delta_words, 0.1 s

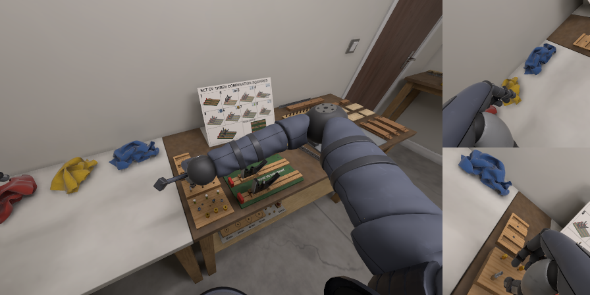R -110 491 351, -3 100 6, -42 -7 90, 8, tips 15 31 125, 15 63 125, 6 44 74, -10 40 67, -21 39 60. L -437 263 141, 0 100 0, 24 0 -97, 96, tips 15 12 123, 21 -106 124, 4 -106 125, -13 -107 122, -28 -104 102. Base. Camera 569, 0 68 74, 100 0 0

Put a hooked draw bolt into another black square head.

R left 4 down 6 near 1 open 1t500501499i500500500m500500500r500500500l500500499 L right 0 B500500500
